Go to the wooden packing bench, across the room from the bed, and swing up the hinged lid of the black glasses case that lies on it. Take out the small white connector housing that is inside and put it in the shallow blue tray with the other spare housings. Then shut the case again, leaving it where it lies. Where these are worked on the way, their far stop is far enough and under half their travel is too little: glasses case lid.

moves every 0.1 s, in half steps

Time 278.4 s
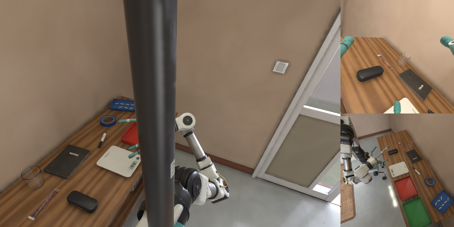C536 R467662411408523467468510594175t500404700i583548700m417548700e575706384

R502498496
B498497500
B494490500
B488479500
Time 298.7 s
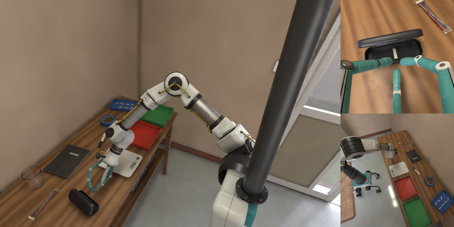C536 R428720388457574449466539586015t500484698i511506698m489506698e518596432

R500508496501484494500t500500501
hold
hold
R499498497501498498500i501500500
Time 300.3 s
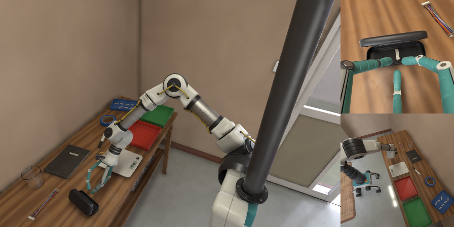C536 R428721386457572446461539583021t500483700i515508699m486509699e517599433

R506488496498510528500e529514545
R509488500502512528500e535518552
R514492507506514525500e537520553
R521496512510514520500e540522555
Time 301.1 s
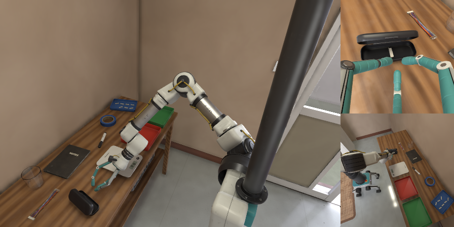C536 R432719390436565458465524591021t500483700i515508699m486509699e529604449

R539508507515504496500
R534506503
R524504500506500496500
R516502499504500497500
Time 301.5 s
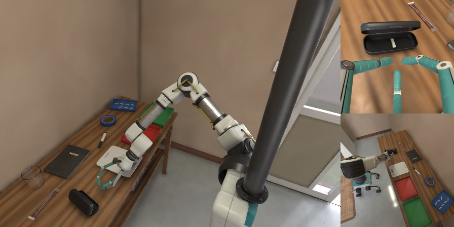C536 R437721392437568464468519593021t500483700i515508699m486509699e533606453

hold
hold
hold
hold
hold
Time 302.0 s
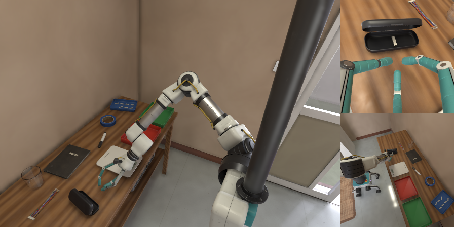C536 R439721392437569464468518593021t500483700i515508699m486509699e533605453

R500498496
R496500494502500501500
R486500491
R476502486505500503500e493536510
R464504483507502503500e494556517
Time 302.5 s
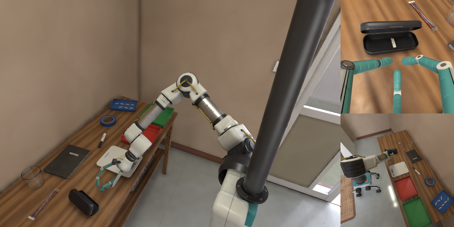C536 R436721391437570466467517593021t500483700i515508699m486509699e532606452

R459506480508502502500e497576525
R456508481507500499500e497588525
R456506481506496496500e500594524
R463508480504494491500e505606527
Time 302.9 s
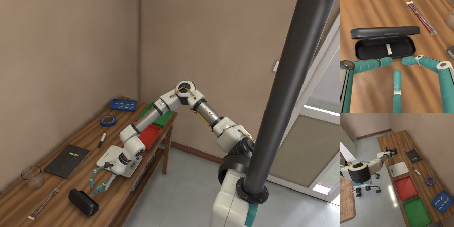C536 R429723388438572468467513594021t500483700i515508699m486509699e532618456

R470508484501490489500e510610525
R480504486495486487500e516612523
R489500490491482487500e523608522
R496496494488482488500e526600519
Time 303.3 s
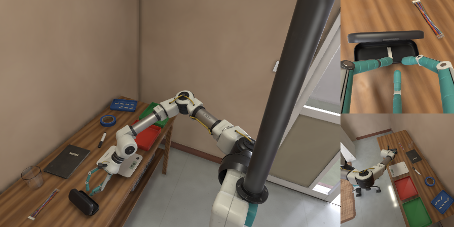C536 R426724387445575464463516591021t500483700i515508699m486509699e533634459

R499494497486482491500
R503490499487484496500
R503490499487486498500
hold
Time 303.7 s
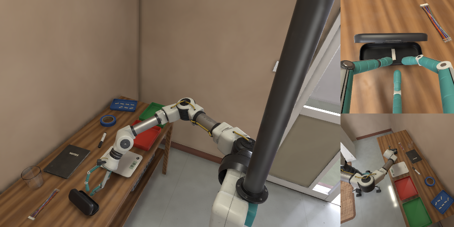C536 R427723386452574453455525586021t500483700i515508699m486509699e536645461

hold
R501496498498498499500
hold
hold
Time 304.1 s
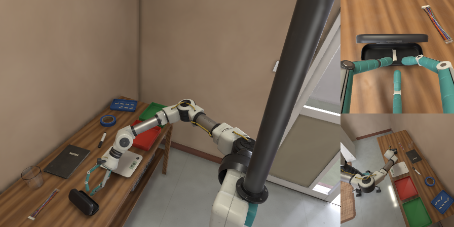C536 R427723386453574451454527585021t500483700i515508699m486509699e537647462

hold
R492502485508496488500
R481504475516492476500
R473506465525490467500
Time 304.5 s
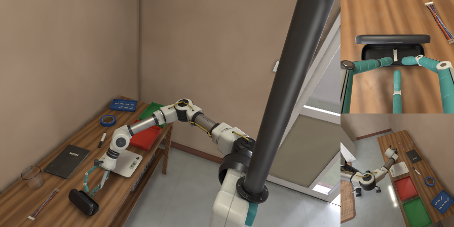C536 R425724384459578453453526585021t500483700i515508699m486509699e533646459

R472508462529490463500
R475506464533492465500
R476506466535496468500
R480506468539498470500
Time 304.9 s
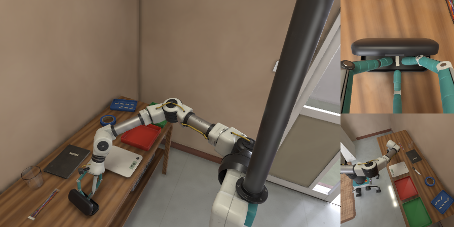C536 R422726380477591466454521587021t500483700i515508699m486509699e517638446

R481506471542500473500
R483508472542500473500
R483510474542502473500
R487510476542502472500m498501501
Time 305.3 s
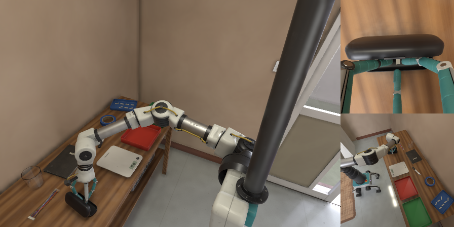C536 R421728378490598484456510589019t500483700i515508699m488507698e505632429

R488510479542500472500m497501502
R491510482542500472500m496502502
R493510483539498474500
R497508488527492484500m497502502
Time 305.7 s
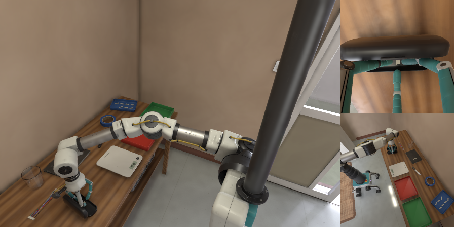C536 R420729377507599509457495590020t500483700i515508699m486508698e495633407

R499506493512484494500m497502502
R501504503494476504500m497501502
R502502510481470511500
R500500513475466515500
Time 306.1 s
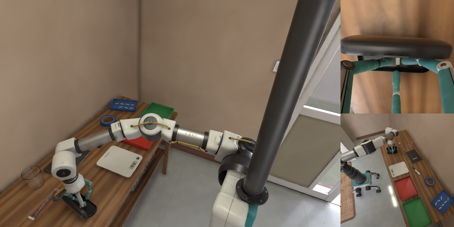C536 R420729376505600508446496584021t500483700i515508699m484506699e494633405

R500500513473466516500m499503502
R499500511479474512500m500504502
Rm500505502
Rm499506502
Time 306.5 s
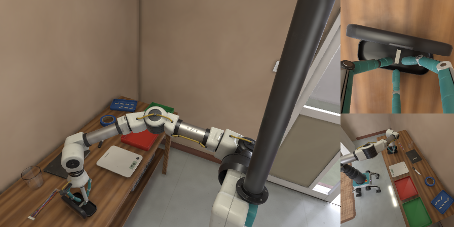C536 R419728378499600499436500577020t500483700i515508699m486506699e498632416

hold
Rm498506502
hold
R496506494497498501500m498505502
R486506487497494501500m498505502
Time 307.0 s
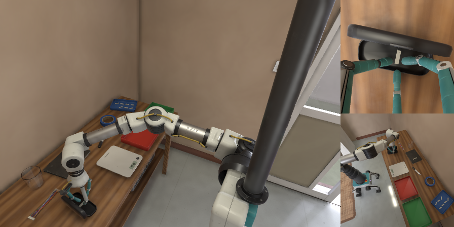C536 R419728377498600498435500576021t500483700i515508699m485508700e498632416

R480508482497490501500
R482512482499490502500
R488514488500492500500t500502500i498499500m503498499
R496508494t500506498i492496497m508492496
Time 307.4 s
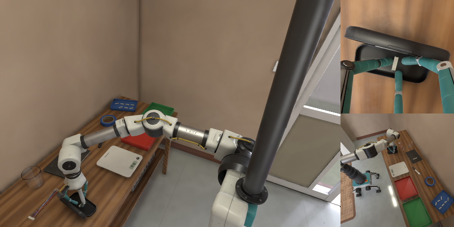C536 R416729375498600497432501573022t500483700i514508699m485512701e497635413

R501506498t500507498i492495497m509492496
R504504497t500506498i493496498m508494497
R504504500t500497501i503502502m498501501
R506502501t500501500i499499500m502499500
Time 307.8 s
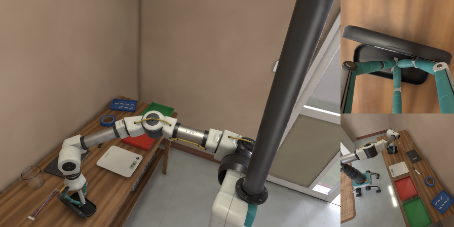C536 R416731375498600497431501572004t500490698i507504697m494504697e497635413

R506504501t500497502i504503502m494503503
R504506500m493503503e499500497
Rt500500501i499500500m497500501
R503506499t500504498i494496498m501498500
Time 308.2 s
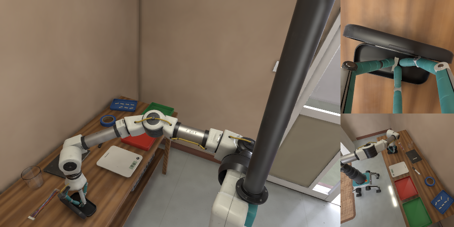C536 R417731375498600497431501572007t500487699i510506699m495504697e497635413

Rt500503499i495497499m500499501
Ri498499500m499499502
Rt500503499i496498498m502498500
Rt500505499i494497498m503497500
hold
Rt500503499
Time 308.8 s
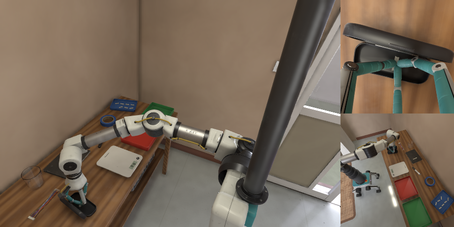C536 R417731375498600497431501572000t500492698i506503698m497503697e497634413

hold
R501506498t500503499i494497498m504497499
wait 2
R501500498
R501496498
R503486499
R503476499
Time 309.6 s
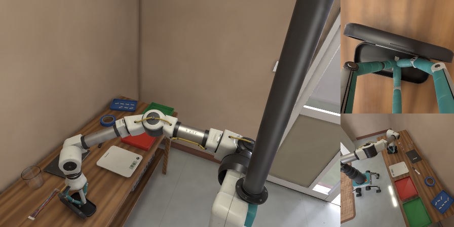C536 R417730375499600497431501572000t500492698i506502698m497502697e497634413

R504464502m504498499
R506454505499500502500
R512444512494500504500t500496501i502503501m500500502
R516432523488500507500
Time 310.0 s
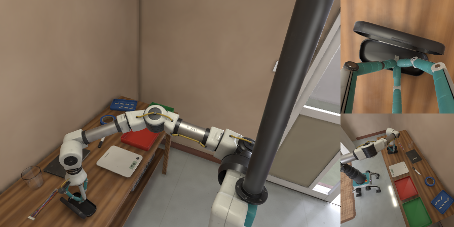C536 R418723377497600496431501572002t500490698i507503699m496502698e498630416

R525420536481500511500m501500502
R529414545481500513500t500501500i497499499m501500499
R525432536484500510500t500506498i492495497m506497497
Rt500506498i491495497m507496496
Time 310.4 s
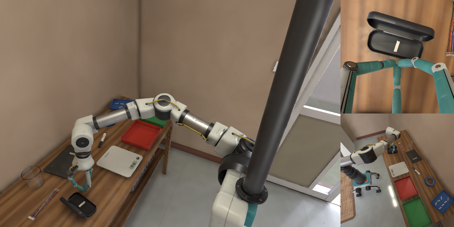C536 R421711383491599486431503572000t500491698i506503698m497501698e506623430

hold
Rt500501502i498500501m501500501
Ri498499501
Rt500502501i497499501
